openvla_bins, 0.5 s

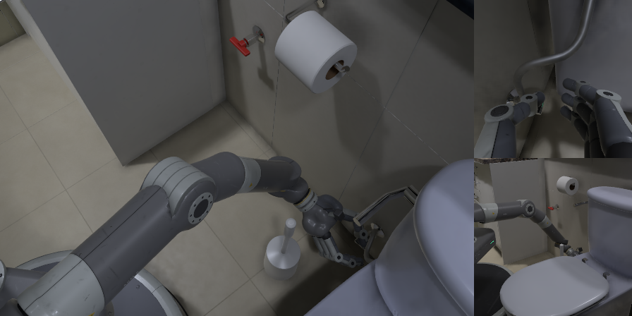R 307 234 1111, 71 68 17, -64 73 -24, 30, tips 0 -27 174, 30 26 178, 0 26 178, -30 26 178. Camera 1297, -3 -45 -89

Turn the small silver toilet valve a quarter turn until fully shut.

129 132 135 134 122 132 56 128 127 128 128 128 128 128 128 128 128 128 128
